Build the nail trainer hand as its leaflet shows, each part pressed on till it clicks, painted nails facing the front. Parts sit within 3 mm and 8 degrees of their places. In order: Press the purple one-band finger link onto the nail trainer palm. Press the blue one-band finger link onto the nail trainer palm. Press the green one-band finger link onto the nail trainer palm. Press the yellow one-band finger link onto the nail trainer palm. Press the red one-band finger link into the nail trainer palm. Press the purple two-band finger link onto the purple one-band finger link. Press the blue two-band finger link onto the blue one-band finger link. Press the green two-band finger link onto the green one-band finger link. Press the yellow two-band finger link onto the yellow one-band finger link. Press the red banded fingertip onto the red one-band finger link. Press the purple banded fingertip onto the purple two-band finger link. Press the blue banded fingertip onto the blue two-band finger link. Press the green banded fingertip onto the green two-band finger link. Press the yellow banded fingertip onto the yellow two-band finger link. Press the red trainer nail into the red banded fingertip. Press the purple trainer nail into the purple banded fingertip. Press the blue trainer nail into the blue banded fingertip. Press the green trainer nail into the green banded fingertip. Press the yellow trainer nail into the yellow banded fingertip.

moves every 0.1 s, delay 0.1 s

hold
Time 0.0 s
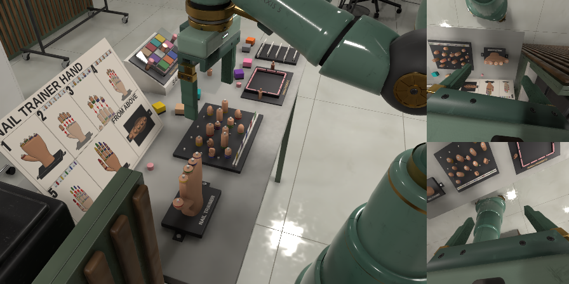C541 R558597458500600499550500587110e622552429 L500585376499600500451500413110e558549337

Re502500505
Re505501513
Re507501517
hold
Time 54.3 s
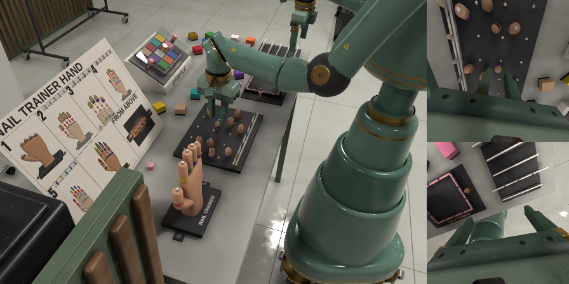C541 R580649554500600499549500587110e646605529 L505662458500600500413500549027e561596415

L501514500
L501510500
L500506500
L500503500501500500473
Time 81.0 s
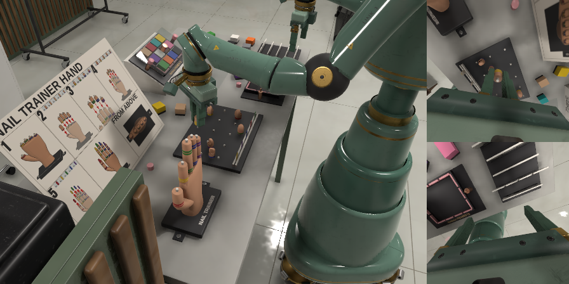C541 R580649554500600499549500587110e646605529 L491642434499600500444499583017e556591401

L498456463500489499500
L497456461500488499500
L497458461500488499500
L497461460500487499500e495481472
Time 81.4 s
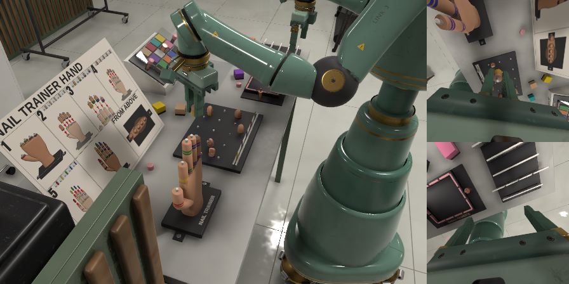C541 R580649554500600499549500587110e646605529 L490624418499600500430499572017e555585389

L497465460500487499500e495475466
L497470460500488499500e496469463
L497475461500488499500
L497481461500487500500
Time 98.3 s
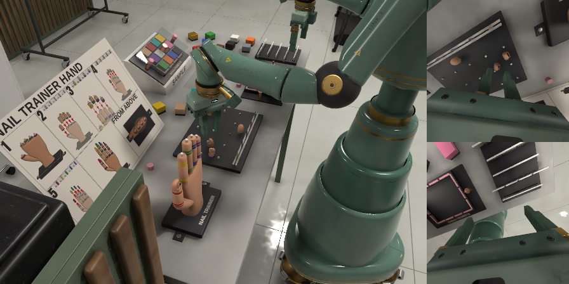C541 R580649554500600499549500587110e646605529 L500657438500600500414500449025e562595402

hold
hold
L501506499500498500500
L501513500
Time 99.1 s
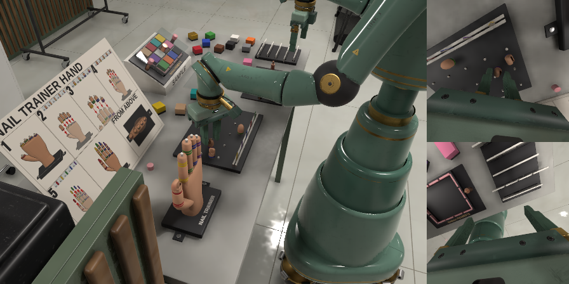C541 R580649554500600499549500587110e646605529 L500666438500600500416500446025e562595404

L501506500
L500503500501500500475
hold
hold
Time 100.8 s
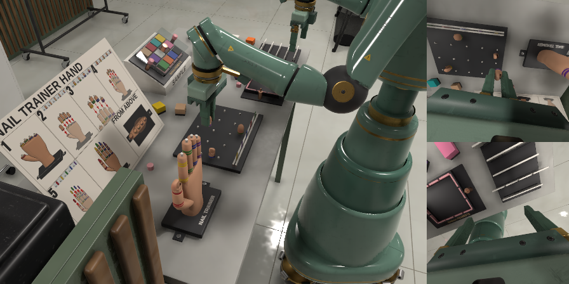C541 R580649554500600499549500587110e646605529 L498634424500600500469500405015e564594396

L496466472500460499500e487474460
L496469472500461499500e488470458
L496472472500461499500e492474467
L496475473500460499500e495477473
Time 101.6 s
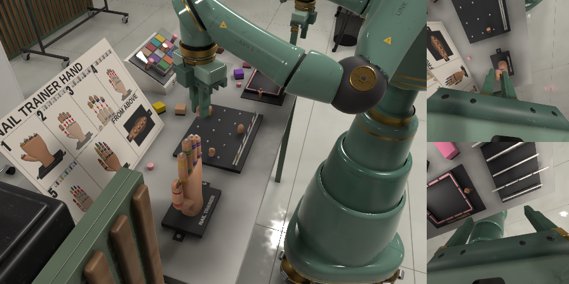C541 R580649554500600499549500587110e646605529 L494612401500600501576500435015e559575371

L498492482499474499500e500489490
L498494488499482500500e500492493
L499496493500490500500
L500499497500496500500
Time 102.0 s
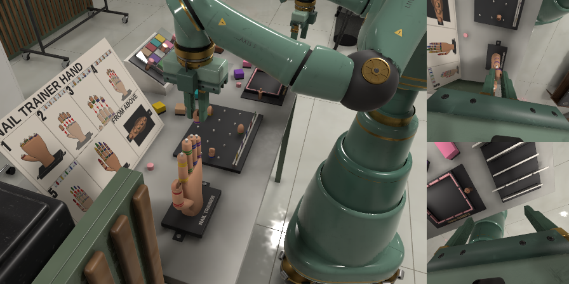C541 R580649554500600499549500587110e646605529 L493609393500600500594500466015e559571368

hold
L500500500500500500500
hold
L500500500
L500506501
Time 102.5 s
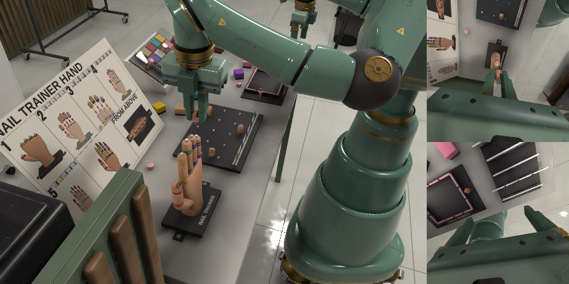C541 R580649554500600499549500587110e646605529 L493609393500600500594500467015e559571368

L500514502
L499517502
L500516501
L500513500e504511508
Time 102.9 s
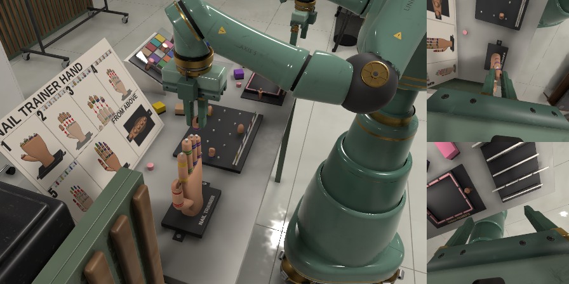C541 R580649554500600499549500587110e646605529 L493616394501600501594500467015e560575370

L501510499
L501508500
L501506500
L501507500
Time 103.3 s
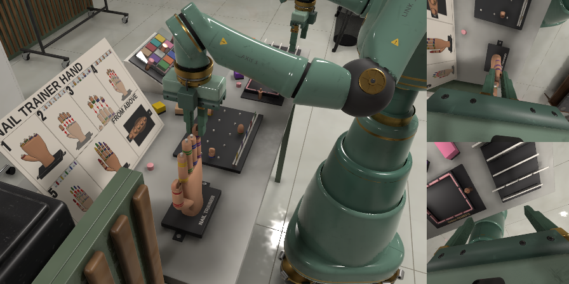C541 R580649554500600499549500587110e646605529 L493619394500600500594500467015e561577372

L501508500
hold
hold
hold
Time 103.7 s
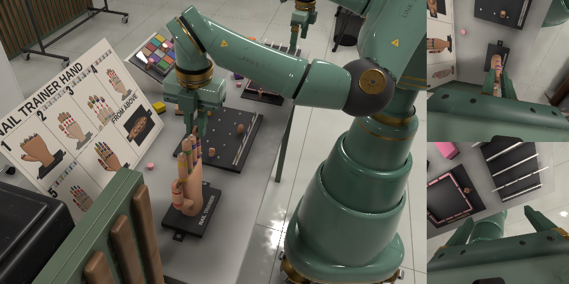C541 R580649554500600499549500587110e646605529 L493620394500600500594500467015e561578373

hold
L501502500
L501500500500500500515
L501500500500500500511
hold
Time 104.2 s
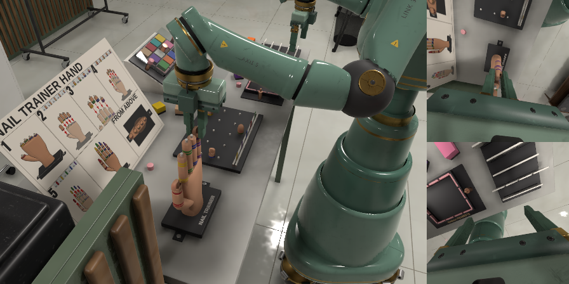C541 R580649554500600499549500587110e646605529 L493620394500600500594501467015e561578372

hold
hold
hold
L501498500
L501492500
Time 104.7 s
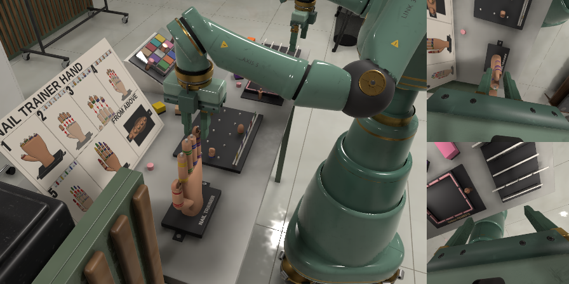C541 R580649553500600499549500587110e646605529 L493620394500600500594500467026e561578372

L500486500
L500483500
L500481501e495490494
L501484502500503499500e495492496
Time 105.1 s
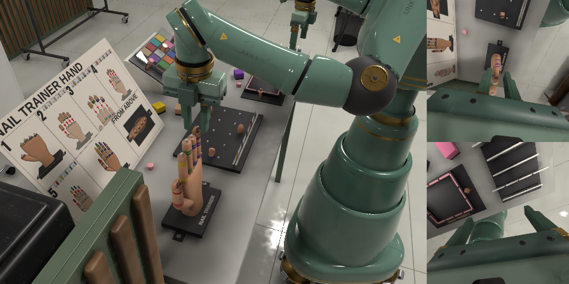C541 R580649554500600499549500587110e646605529 L493613394500600500594500467026e560574370

L501488505500507499500e496494498
L502493511500512500500e497498501
L504498516500518500500e498503505
L506504522500526500500e498509510
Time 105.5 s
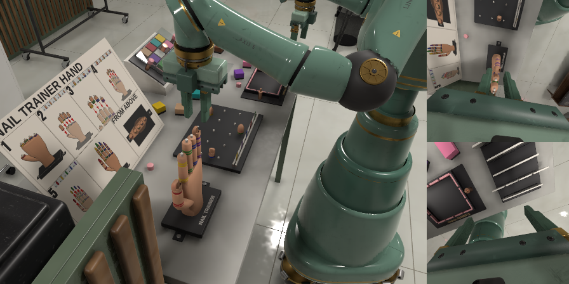C541 R580649553500600499549500587110e646605529 L494610397500600500589500454026e558573370

L506509526500532500500e499514515
L507516529501534500500e500514515
L507521529501535500500e501514514
L507527528500535500500e504519519
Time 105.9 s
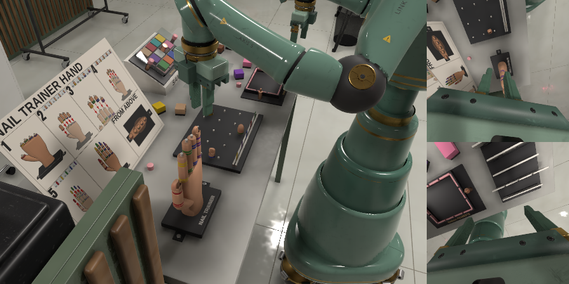C541 R580649554500600499549500587110e646605529 L496615408500600500558500419026e558579376

L507531528500534500500e507524526
L507535529501534500500
L507539529501534501500
L506542524500529501500
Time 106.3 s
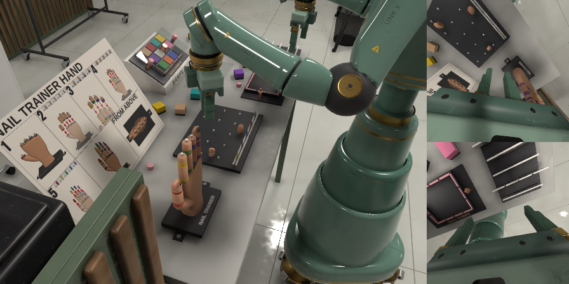C541 R580649554500600499549500587110e646605529 L499632422501600500504500400026e562589387

L505543518500523501500
L503543512500515501500
L502540507500509501500
L501534503
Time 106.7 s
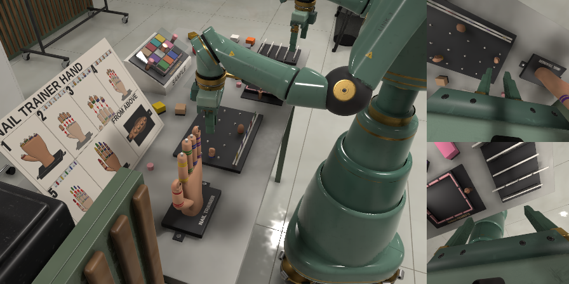C541 R580649554500600499549500587110e646605529 L501650428500600500478500402026e564593394

L501526500
L501515499
hold
L500500499500500500500
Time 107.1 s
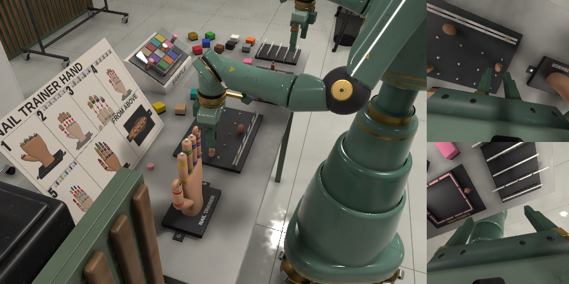C541 R580649554500600499549500587110e646605529 L501658429500600500478500403026e565594395

hold
hold
L500506499
L500512499500499500500
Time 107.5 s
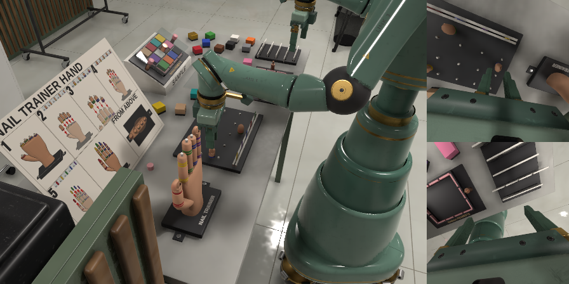C541 R580649554500600499549500587110e646605529 L501659428500600500478500403026e565594396

L500515500
L501515500
L501513500
L500509500
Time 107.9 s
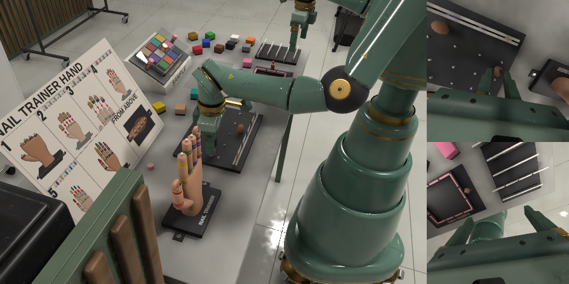C541 R580649554500600499549500587110e646605529 L501664428501600500478500402026e564594398

L500505500
L500503500500500501474
hold
hold
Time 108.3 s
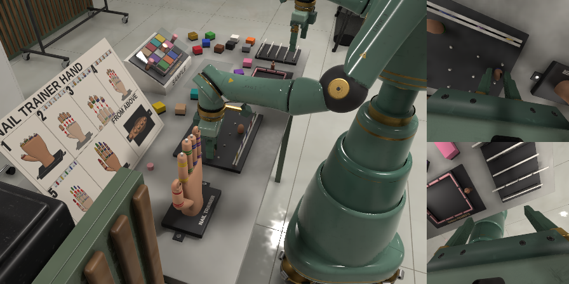C541 R580649554500600499549500587110e646605529 L501667428500600500478500402015e564595398

hold
L500497500
L500489500
L500479500
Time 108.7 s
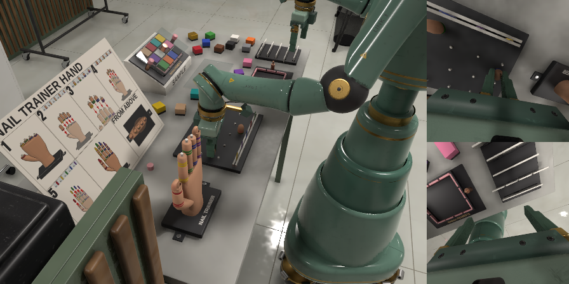C541 R580649554500600499549500587110e646605529 L501665428499600500478500402015e565595397

L500469499
L500461499500499499500
L500455497500497499500
L499450494500494499500
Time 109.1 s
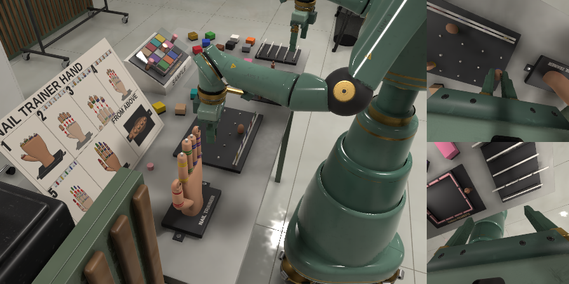C541 R580649554500600499549500587110e646605529 L500649428499600500480500402015e565593393

L497447488500488499500e492491489
L495445481500481499500
L493447474500474499500
L492449468500468499500
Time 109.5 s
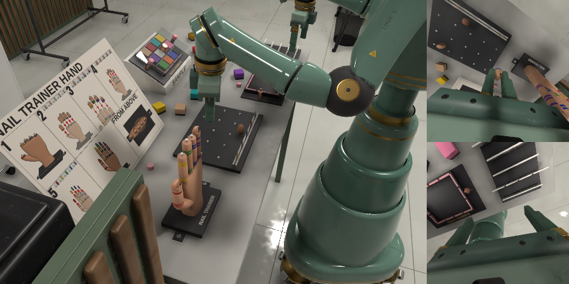C541 R580649554500600499549500587110e646605529 L499626420499600500507500400015e561587385

L492454466500465499500
L492458466500465499500e489464467
L492466466500465499500e493468472
L492476466500465499500e498472476
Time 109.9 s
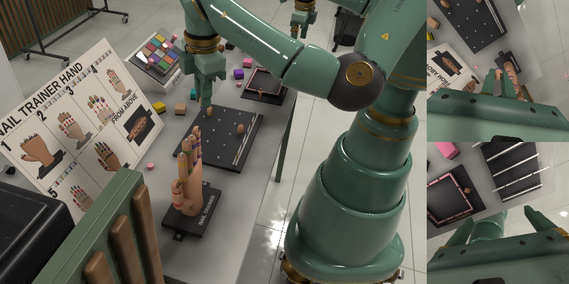C541 R580649554500600499549500587110e646605529 L495608406500600500555500417015e556572371

L492484466500465499500e501478481
L492489467500467500500e503483485
L494495472500472500500e503489490
L495498478499478500500e503493494
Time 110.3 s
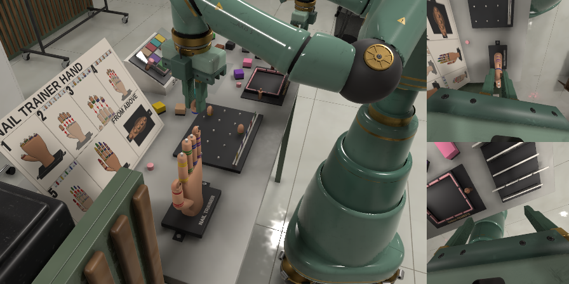C541 R580649553500600499549500587110e646605529 L492604391500600501590500456015e557565364

L497501485499485500500
L498501491499491501500
L499501496500496501500
L500500499500499500500
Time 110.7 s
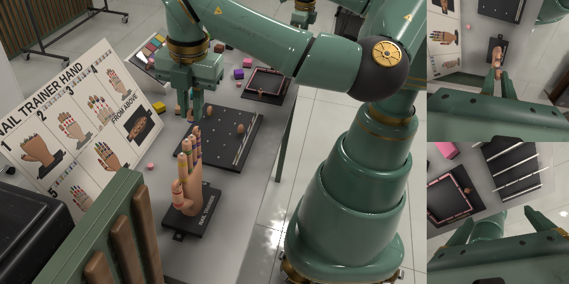C541 R580649554500600499549500587110e646605529 L491604387500600500594500467015e558564363

hold
hold
hold
hold
L500507501
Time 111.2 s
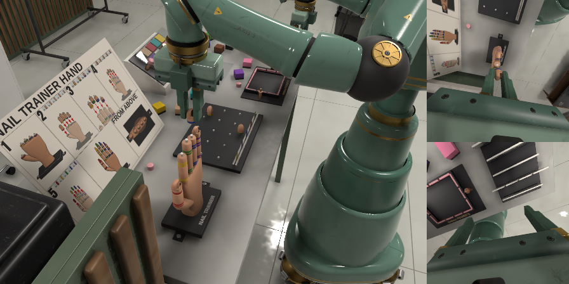C541 R580649554500600499549500587110e646605529 L491604387500600500594500467015e558564363

L500515502
L500518501
L500517500e503514508
L500513500e502512507
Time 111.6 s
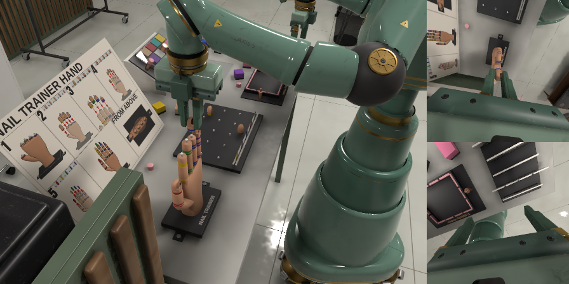C541 R580649554500600499549500587110e646605529 L491611388500600500594500467015e559569366

L500510500
L500507500
L501507500
L501508500
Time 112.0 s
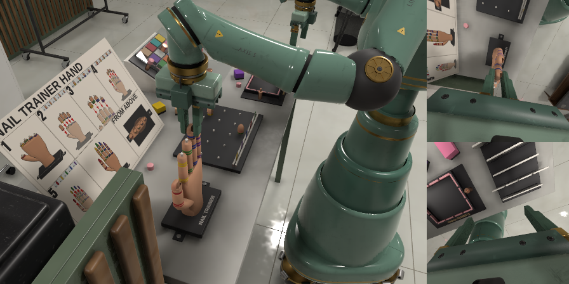C541 R580649554500600499549500587110e646605529 L491614388500600500594500467015e559571368

L501508500
L501508500
hold
hold
L501503500
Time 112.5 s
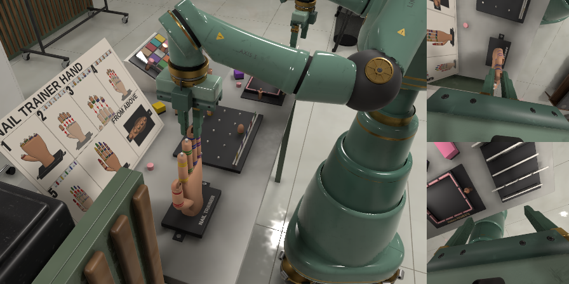C541 R580649554500600499549500587110e646605529 L491615388499600500594501467015e560572368

L501501500500500499514
L501500500500500499512
hold
hold
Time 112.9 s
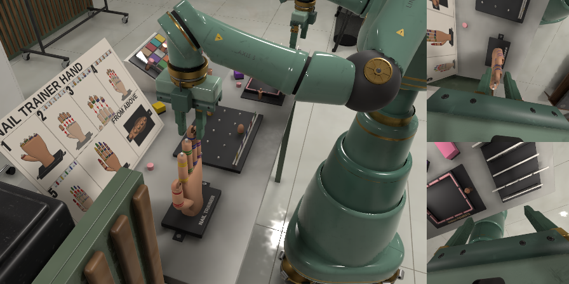C541 R580649553500600499549500587110e646605529 L491615388500600500594500467027e559571368

L500498500
L500493500
L500487500
L501482500e497491495
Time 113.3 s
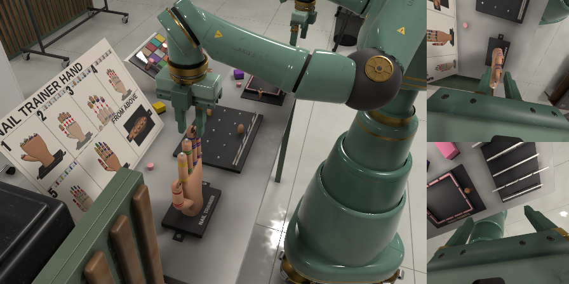C541 R580649553500600499549500587110e646605529 L491612388500600500594500467027e559569366

L501481501
L501484503500502500500
L503488507500505500500
L507493514500510500500
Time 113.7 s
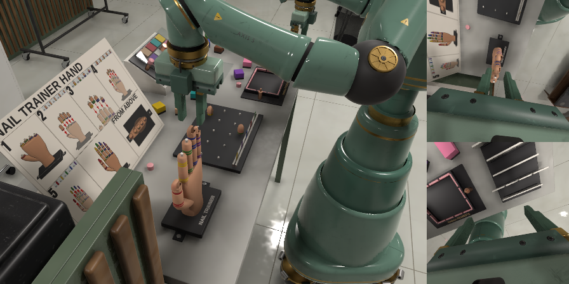C541 R580649554500600499549500587110e646605529 L491605389500600500593500464027e558565364

L511498522501514500500
L515504531501519500500e501509505
L518510537500524500500e501516511
L520517540500526500500e503521515
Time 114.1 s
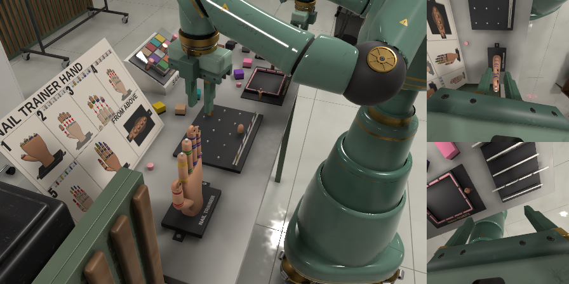C541 R580649553500600499549500587110e646605529 L498608404500600500576500435027e558569366

L519523540500526500500e504525519
L519530541501526499500e507531524
L519534540501526499500e510533527
L520537540501526500500e514534530
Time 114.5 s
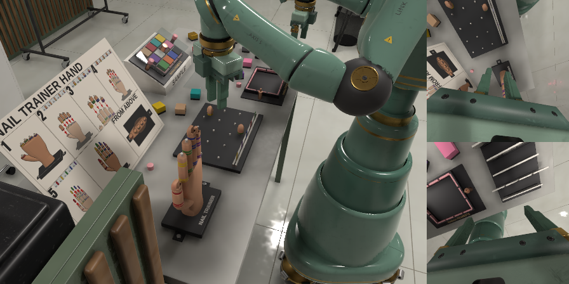C541 R580649554500600499549500587110e646605529 L506621421500600500545500411027e561581376

L520539540500526501500e516532532
L520541540500526501500e517529533
L519541540500525500500e516524531
L519539540501525500500
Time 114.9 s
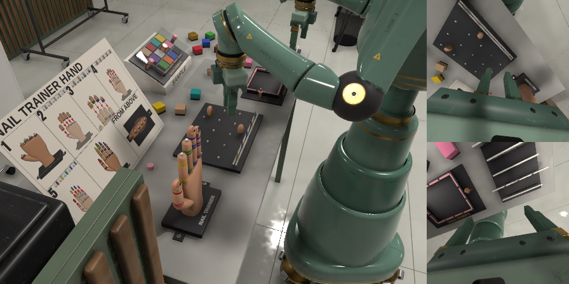C541 R580649554500600499549500587110e646605529 L515639439501600500508500400027e568593390

L519538539501525500500
L516535533500522501500
L513530525500517501500
L509524517501511500500
